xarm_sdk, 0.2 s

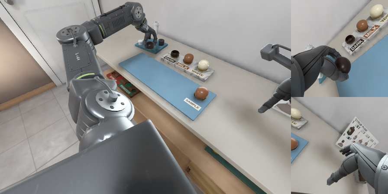R 468 74 206, 0 0 -100, 100 0 0, 81, tips 13 -10 103, 18 89 104, 3 90 105, -11 90 102, -24 88 86. L 428 653 117, 0 -1 -100, -97 -22 1, 51, tips 12 -8 105, 20 -72 105, 5 -72 105, -9 -35 49, -18 -34 45. Base. Camera 89 71 445, 30 56 -77, 88 -47 0
right.set_servo_cartesian([467.8, 74.1, 206.2, -179.9, 0.1, 90.0])
right.set_gripper_position(850)
right.move_thumb(12.5, -10.4, 103.3)
right.move_index(17.8, 89.0, 104.3)
right.move_middle(3.3, 89.6, 105.3)
right.move_ring(-10.5, 89.9, 102.2)
right.move_little(-23.7, 87.8, 85.8)
left.set_servo_cartesian([428.3, 652.8, 116.9, 179.7, -0.2, -77.0])
left.set_gripper_position(543)
left.move_thumb(12.4, -7.8, 104.6)
left.move_index(20.0, -71.9, 105.3)
left.move_middle(4.8, -71.8, 105.1)
left.move_ring(-8.7, -35.2, 49.0)
left.move_little(-18.1, -34.0, 44.5)
base.move(0.0, 0.0, 0.0)

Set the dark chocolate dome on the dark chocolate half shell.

right.set_servo_cartesian([467.9, 74.1, 206.2, -179.8, 0.1, 90.0])
left.set_servo_cartesian([492.9, 634.8, 116.5, 180.1, -0.1, -77.0])
left.set_gripper_position(389)
left.move_thumb(12.6, -13.7, 104.5)
left.move_index(19.8, -68.6, 105.3)
left.move_middle(4.8, -68.5, 104.8)
left.move_ring(-9.0, -35.4, 48.7)
left.move_little(-17.8, -34.0, 44.5)
base.move(-0.1, -0.1, 0.0)
